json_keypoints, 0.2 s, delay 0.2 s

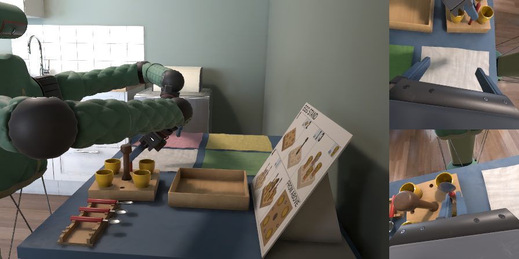R 550 -11 78, -70 -11 -71, -17 99 0, 11. L 592 182 119, -2 -57 -82, -100 4 0, 109. Base. Camera 976 -1058 419, -20 95 -22, 98 21 2
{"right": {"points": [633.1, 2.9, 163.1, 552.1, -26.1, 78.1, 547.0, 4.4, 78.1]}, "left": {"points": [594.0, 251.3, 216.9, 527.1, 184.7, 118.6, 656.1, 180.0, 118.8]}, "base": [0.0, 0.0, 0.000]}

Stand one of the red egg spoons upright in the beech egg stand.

{"right": {"points": [632.6, 3.1, 155.0, 551.3, -23.9, 69.9, 546.8, 2.6, 70.0]}, "left": {"points": [594.0, 251.2, 217.0, 527.2, 184.6, 118.6, 656.1, 179.9, 118.8]}}
